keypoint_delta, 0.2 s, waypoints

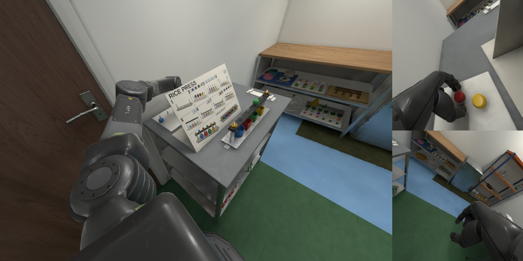R 569 197 -89, 0 100 0, 77 0 64, 12, tips 14 28 125, 15 66 126, 6 43 74, -10 41 66, -22 39 60. L -87 494 762, -1 100 0, -46 0 -89, 43, tips 14 -18 124, 23 -76 125, 6 -76 125, -10 -40 66, -21 -39 59. Base. Head 50 41. Camera 521, -5 70 71, 100 8 0

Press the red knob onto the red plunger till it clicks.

R500500500500500500500500500t500500500i500500500m500500500l501500499 L500501499502500505497500497t500500500i500500500m500500500r500500500l500500499 E499500
